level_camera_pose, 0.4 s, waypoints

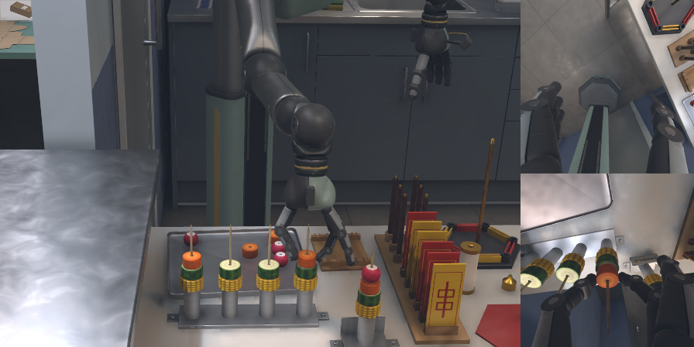R 101 716 1262, -1 97 -23, 100 0 -5, 28, tips 0 -23 145, 23 79 145, 0 22 146, -23 79 145. L 415 575 1839, 0 100 0, -57 0 -82, 126, tips 0 76 145, 23 -74 147, 0 -74 147, -23 -74 147. Base. Camera 855, 1 41 91, 100 -2 0
R525679566499597477600500495028t500500500i500500500m500500500r500500500 L604644710500600500443500418126t500500500i500500500m500500500r500500500 B500500500

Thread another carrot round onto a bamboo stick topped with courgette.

R525679566499597477600500495013t500506498m500490497
